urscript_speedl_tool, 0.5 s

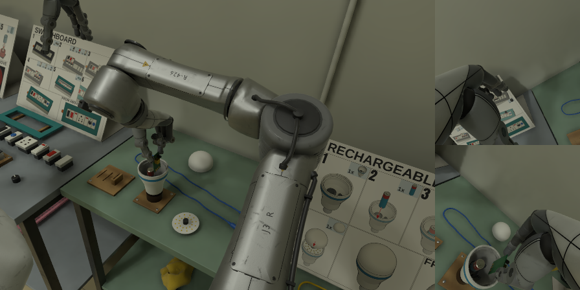R -113 489 615, 11 99 -5, 47 -1 88, 12, tips 15 30 134, 16 69 136, 7 47 76, -11 44 67. L -328 275 743, 0 100 0, -37 0 -93, 104, tips 9 10 133, 25 -112 135, 6 -113 135, -11 -113 131. Base. Camera 651, 5 59 80, 100 -8 0

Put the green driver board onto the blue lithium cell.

speedl(in_tool([0.003, 0.000, 0.037, 0.04, 0.11, 0.01]), a=5) # right
rq_move(255) # right
set_thumb([0.000, 0.000, 0.000]) # right
set_index([0.000, 0.000, 0.000]) # right
set_middle([0.000, 0.000, 0.000]) # right
set_ring([0.000, 0.000, 0.000]) # right
speedl(in_tool([0.000, 0.001, 0.000, 0.00, 0.00, 0.00]), a=5) # left
rq_move(0) # left
set_thumb([0.000, 0.000, 0.000]) # left
set_index([0.000, 0.000, 0.000]) # left
set_middle([0.000, 0.000, 0.000]) # left
set_ring([0.000, 0.000, 0.000]) # left
set_base([0.000, 0.000, 0.000])
